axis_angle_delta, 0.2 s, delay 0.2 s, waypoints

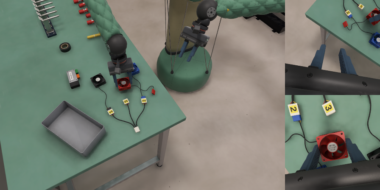R 593 -704 892, 24 -2 -97, -9 -100 0, 59. L 634 -414 1007, 31 -50 -81, -85 -53 0, 33. Camera 1213 -788 1720, -53 15 -84, 32 95 -3

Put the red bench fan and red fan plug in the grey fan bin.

right position: 0.5 2.5 8.5; rotation: -0.91 -0.25 0.32 0.4; gripper: 4.9
left position: 0.0 0.0 0.0; rotation: -0.99 -0.17 0.01 0.5
